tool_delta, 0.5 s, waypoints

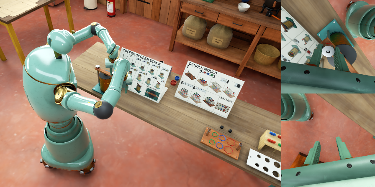R -49 1001 924, 0 100 0, 96 0 28, 40. L -117 1072 1166, 1 100 0, -99 1 -14, 29. Base. Camera 1290, 5 74 67, 100 -7 0

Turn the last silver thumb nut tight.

R500499500 L501501499500500627471 B500500500
